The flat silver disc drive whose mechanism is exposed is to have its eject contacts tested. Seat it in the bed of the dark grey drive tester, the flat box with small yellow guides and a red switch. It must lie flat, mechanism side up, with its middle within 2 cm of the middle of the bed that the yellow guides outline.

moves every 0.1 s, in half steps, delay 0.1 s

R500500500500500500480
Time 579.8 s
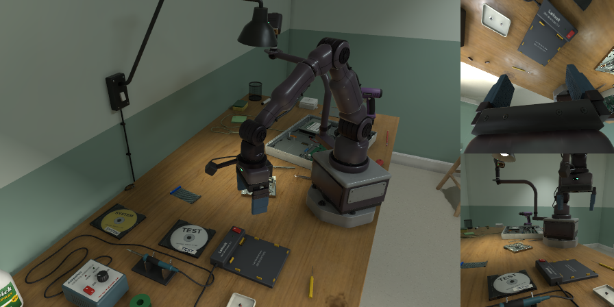C531 R512641424500600500468500595094e564559468

R499504515500496500500
R498510537500488500500
R498516564500480500500
R500520586500472500500
R502526596500470500500
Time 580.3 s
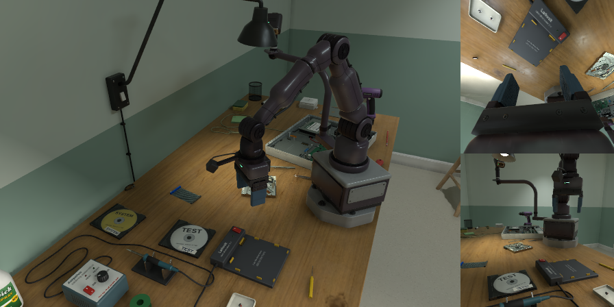C531 R512644437500600500455500589074e565557474

R504528598500470500500
R507528599502470500500
R511530598502470500500
R512532596500470500500
R514534593500470500500
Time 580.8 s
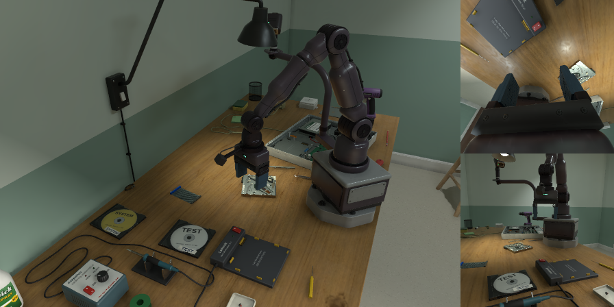C531 R514653464500600500431500573074e567554484

R517538592502470500500
R519540592502470500500
R519544592500470500500
R519546590500470500500
R518550586500470500500
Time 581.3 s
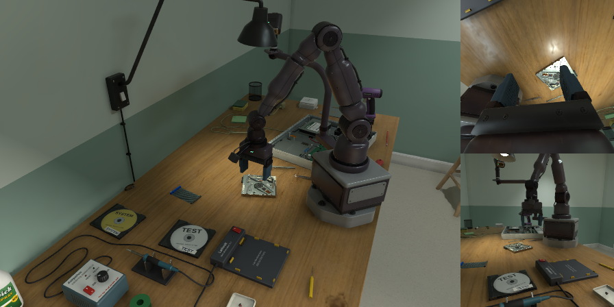C531 R520664490500600499413500550074e563555493

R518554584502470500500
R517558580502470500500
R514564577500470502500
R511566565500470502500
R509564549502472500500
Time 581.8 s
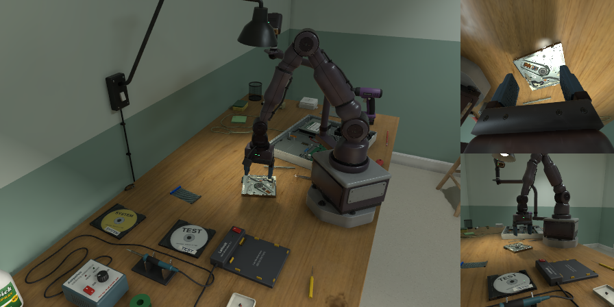C531 R524681511500600499403500523074e552563508

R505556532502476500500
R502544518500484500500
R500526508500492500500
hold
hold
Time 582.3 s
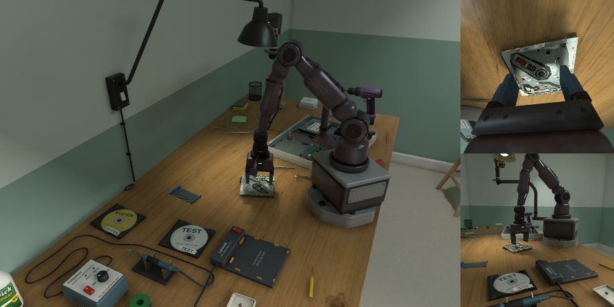C531 R525691516500600500400500510074e545571513

R500500498
hold
R498500499
R472500494
R437504486
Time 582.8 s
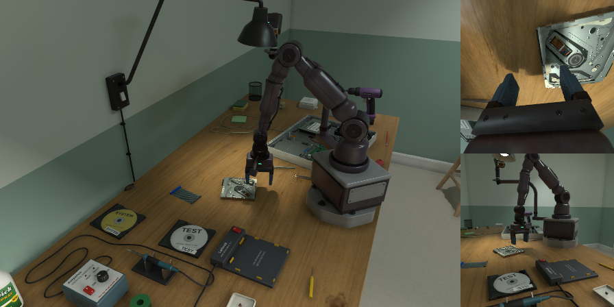C531 R522691515500600500401500510074e544571512

R431508485
R443510486500502500500
R467506491
R489502496
hold
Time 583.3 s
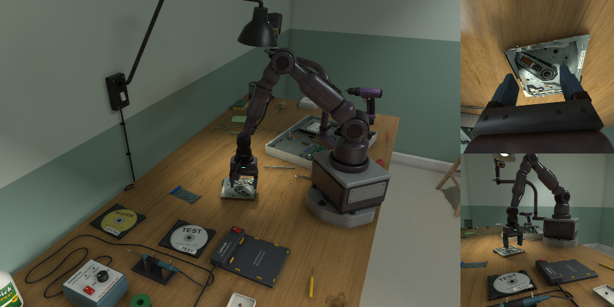C531 R510693513500600500401500511074e540576510

hold
R489498498
R479496497
R479500497
R485502497
R491502498
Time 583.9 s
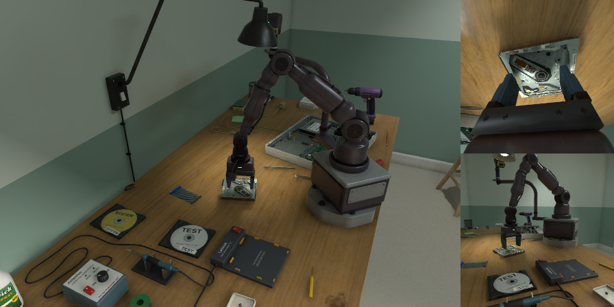C531 R506693512500600500401500511074e539577510

hold
hold
R500514500
R500528500
R500526500
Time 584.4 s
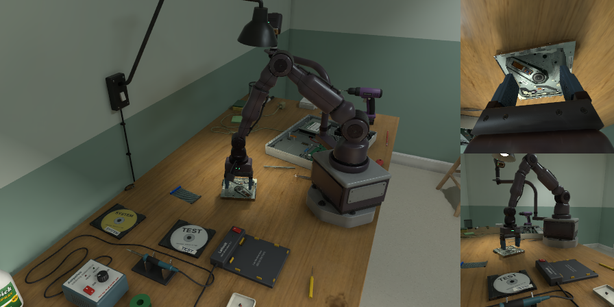C531 R505695512500600500401501511074e537579510

R500516500
R500510500
R500506500500500500517
hold
hold
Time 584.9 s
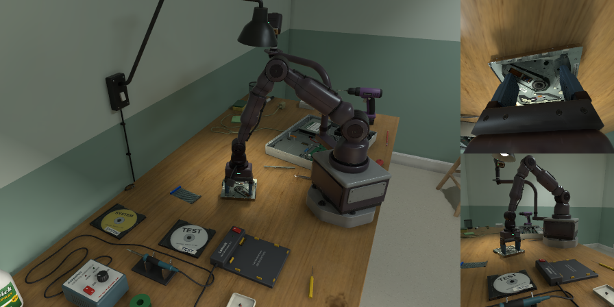C531 R505699512500600500401500511086e535581510

hold
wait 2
R500486500500500502506
R500470500
R500446500500500500500
R500432500
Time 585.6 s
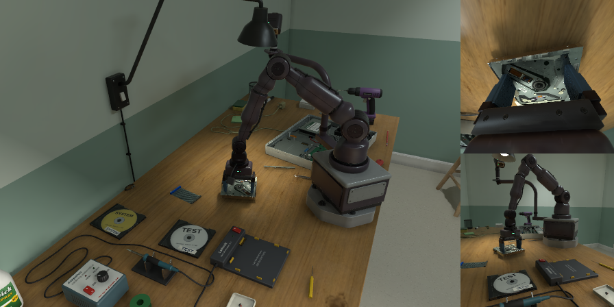C531 R505694512500600500401500511089e539576510

R500454500
hold
hold
hold
R503490477500502500500
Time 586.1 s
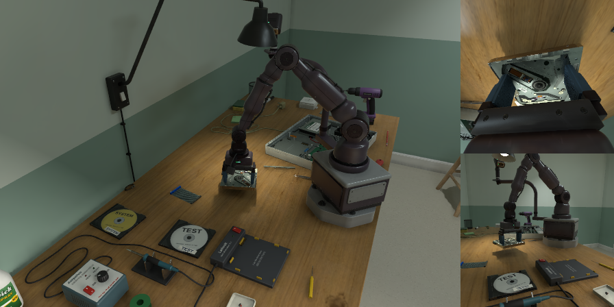C531 R505687512500600500401500511089e542572510

R507480449500506500500
R509476422500510500500
R512476403500512500500
R515480396500512500500
R514486394500512500500
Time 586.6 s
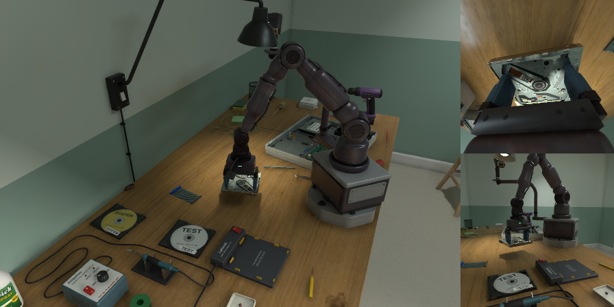C531 R508682493500600500402500519089e545567495

R512488392500510500500
R512490392500510498500
R512494392500512498500
R512498392500512500500
R512502394500512500500e513510431
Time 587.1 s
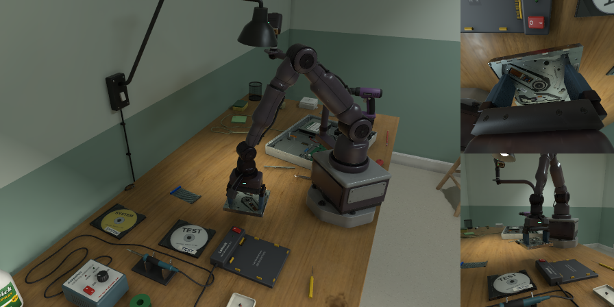C531 R511679463500600500405500530089e548567477

R512504394498510500500e513516431
R514508394498510500500e512520436
R515514398500512500500
R516522408500512500500
R513528425500510500500
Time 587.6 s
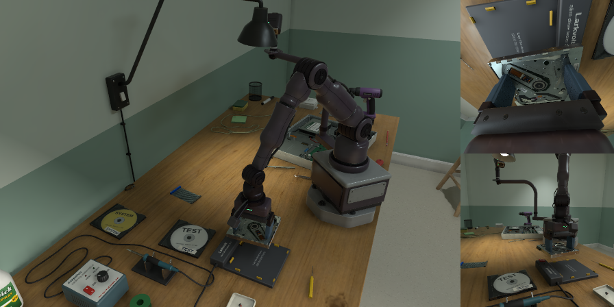C531 R515682434500600500408500540089e551574458

R509530451498506500500
R504528474498504500500
R502516489
hold
hold
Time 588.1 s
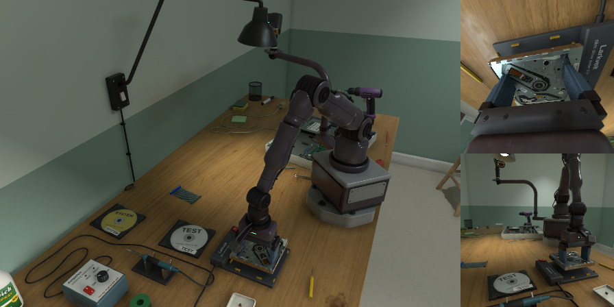C531 R517689424500600499411500545089e550579453

hold
R500512500
R500524500
R500524500
R500520500
R500518500502500501500
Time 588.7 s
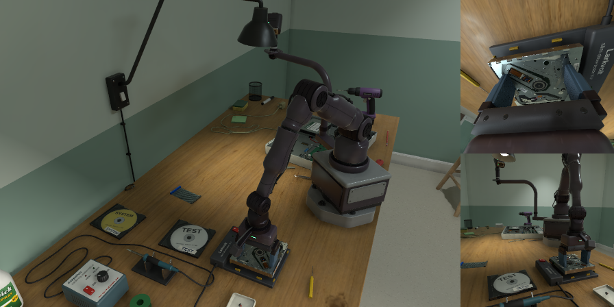C531 R517693424500600499411500545089e549582451

R500514500
R500510500500500500500
R500506500
hold
hold
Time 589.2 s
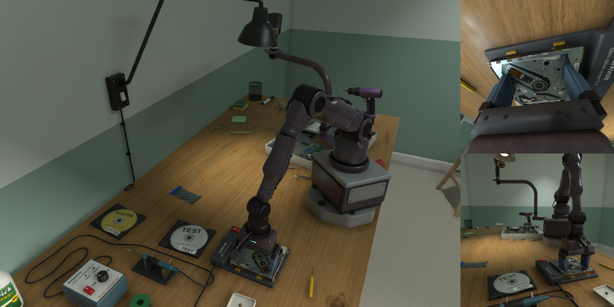C531 R517696424500600500410500545089e548584450

R500502500500500502490
R500502500500500502490
R500502500500500502490
R500502500500500500495
R500500500
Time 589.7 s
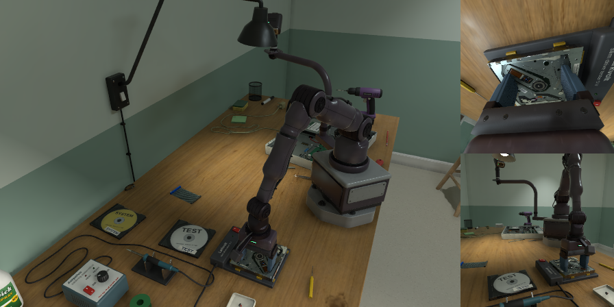C531 R517696424500600500410500545073e548584450

hold
R500490500
R500472500
R500448500
R500426500
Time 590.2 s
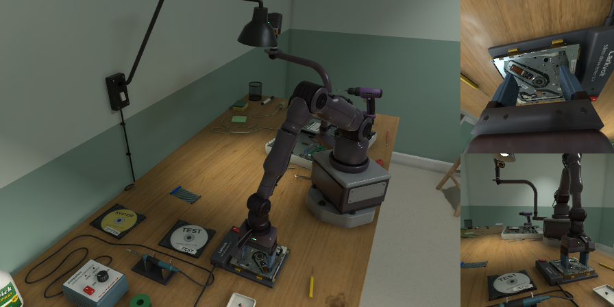C531 R517690424500600500410500545074e550580452

R500410500500500500520
R500404500
R500412500
R500428500
R500454500
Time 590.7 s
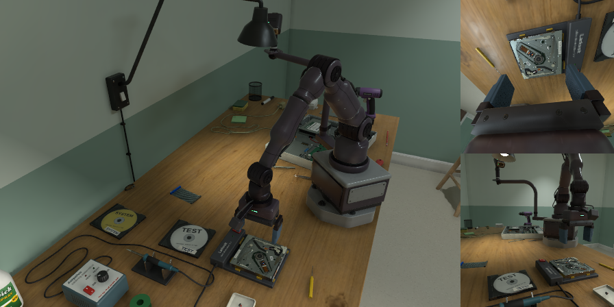C531 R517666424500600500411500545094e559566460

R500482500
hold
hold
hold
hold
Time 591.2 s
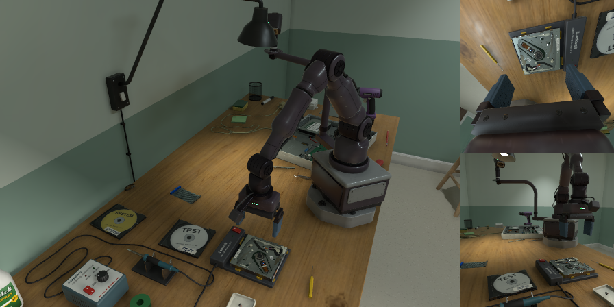C531 R517664424500600500411500545094e560565461

hold
hold
hold
hold
hold
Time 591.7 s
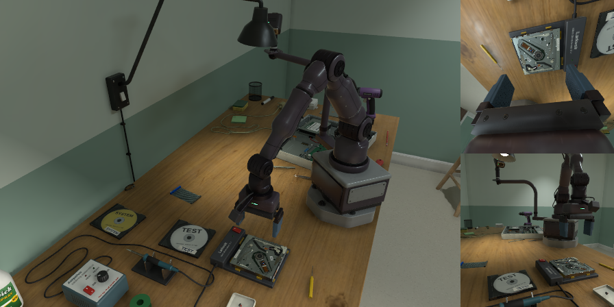C531 R517664424500600500411500545094e560565461

done
